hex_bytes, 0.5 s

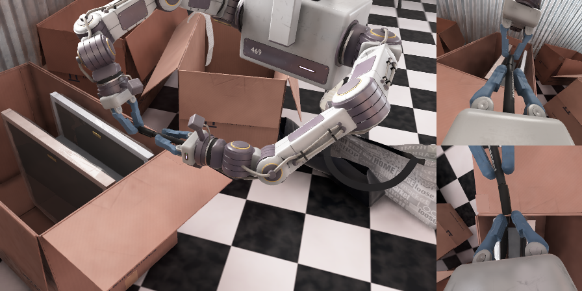R -170 535 729, 39 90 -20, -44 -1 -90, 8. L -98 536 691, -90 6 44, 44 0 90, 10. Camera 1106, 2 63 78, 100 -4 0

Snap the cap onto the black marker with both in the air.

88283783C800800800DFF800800800800800800FE4
